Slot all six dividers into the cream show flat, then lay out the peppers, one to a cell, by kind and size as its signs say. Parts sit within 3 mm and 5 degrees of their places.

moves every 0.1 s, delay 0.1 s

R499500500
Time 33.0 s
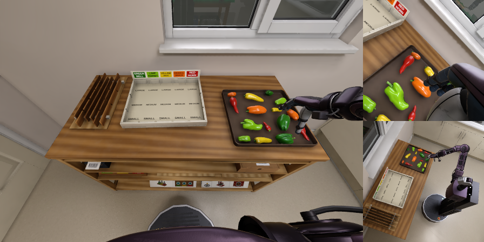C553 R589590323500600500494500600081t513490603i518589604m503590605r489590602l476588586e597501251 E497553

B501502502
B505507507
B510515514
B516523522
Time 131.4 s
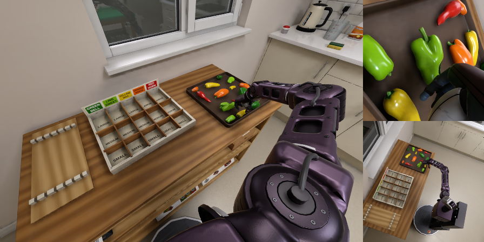C549 R583635390540592502440524576023t513515605i513563605m505537563r492534556l482533550e582557314 E466549

R499509499t499500500i499501500m500500501l500500501
Rm500500501r500500501l500500501
hold
Rt500499500i500501500
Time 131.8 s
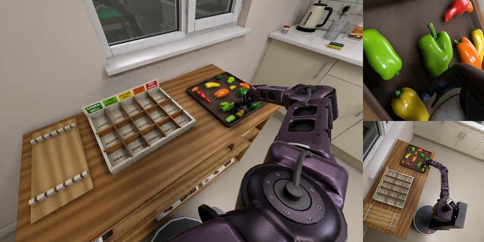C549 R583639390540592502440524576022t512515604i513563605m505537563r492534556l482533551e580558315 E466549

hold
hold
hold
R498498498
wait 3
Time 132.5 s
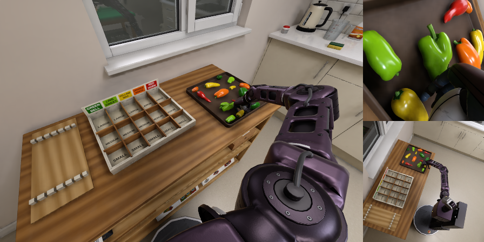C549 R583638390540592502440524576022t512515604i513563605m505537563r492534556l482533551e580558315 E466549

Rt500505500i500495500
hold
Rt500505500i500495500
Rt500504500i500495500
Rt500499500i500495500
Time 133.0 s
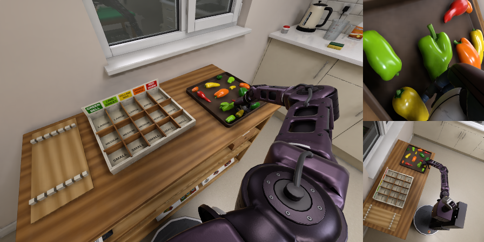C549 R583638390540592502440524576015t513520604i513559605m505537563r492534556l482533551e580558315 E466549

Rt500501500i500498500
Rt501507498i501494498m500500499r500500498l500500499
Rt501513497i501491497m500500497l501500498
R499495499t501513497i501490497r500500497
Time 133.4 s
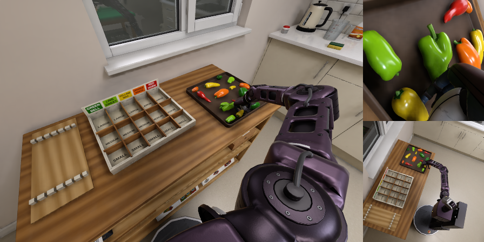C549 R583638390540592502440524576014t513520604i513556605m505537562r492534555l482533550e580558315 E466549

R499486499t501512497i502489497m500500497l501500498
R498474498i502489497m500500497r500500498l501500498
R497461498r500500498
R488458497500496500500m500500497r500500498l500500498
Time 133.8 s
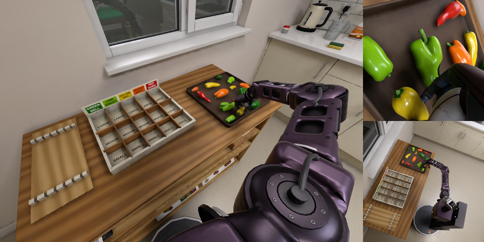C549 R582632390540592502440524577012t513522604i513556605m505537558r492534552l483533547e582556313 E466549

R473465494501491501500
R456478491502486502500m500500497r500500498l500500498
R443490489502481502500
R435497488502478502500m500500498r500500498l500500498
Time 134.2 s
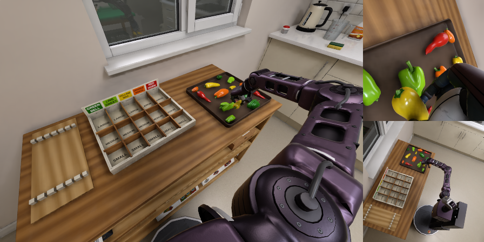C549 R570619388538592510430522568012t513522604i513556605m505537555r492534550l482533545e587553308 E466549

R433500487502478503500
R432501487501478504500
R434502487501478504500m500501499r499501499l500501499
R433502487501477504500e482498519
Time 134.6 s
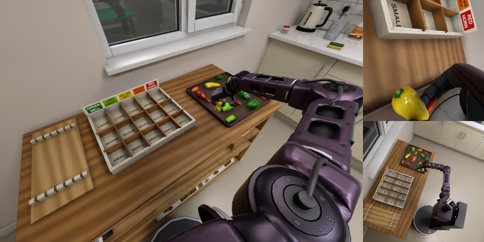C549 R543619384529593523411517543012t513522604i513556605m505537554r492533549l482533544e585553311 E466549

R433501487501477504500e478497522
R433500488501477504500
R434501488500478503500r500501499l500501500
R434501488500478504500
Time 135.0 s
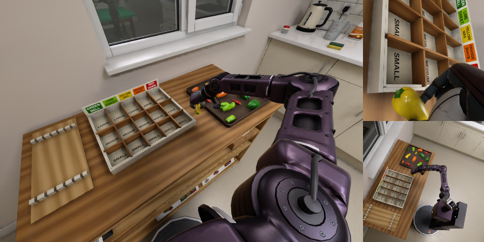C549 R516620379516594531402512513013t513522604i513556605m505538553r491534548l482534543e576553319 E466549

R434501488500477504500
R435501488499477504500
R435501488499478503500e455507520
R434501488499478504500e454508516
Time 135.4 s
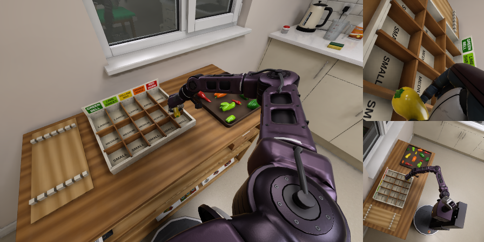C549 R488621375500594533402507481013t513522604i513556605m505538553r491535547l482535543e562555328 E466549

R434501488499478504500e449512514
R437501489499478504500e446515511
R442500490499480503500
R453500491499484502500
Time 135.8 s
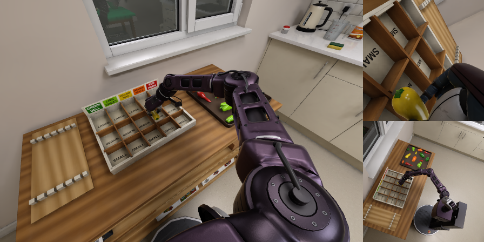C549 R459621370485595528414502449013t513522604i513556605m505538553r491535547l482535543e535561334 E466549

R467499493500489502500
R483500496500494501500
R493499498
hold
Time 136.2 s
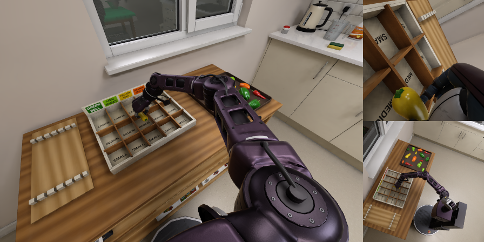C549 R450622368481595525420500440013t513522604i513556605m505538553r491535547l482535543e526563334 E466549

R500499499501500500500
hold
hold
R500504499
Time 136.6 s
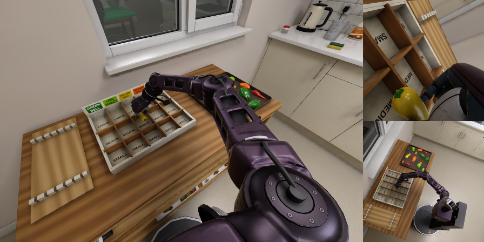C549 R450622368480595526420500440013t513522604i513556605m505538553r491535547l482535543e526563334 E466549

R500509498
R500516498
R499521498
R499523498
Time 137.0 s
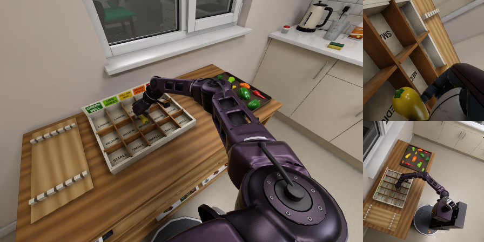C549 R450628368481595526420500440013t513522604i513556605m505538553r491535547l482535543e524567333 E466549

R499523498
R500519499
R499513498500499500500
R500506499
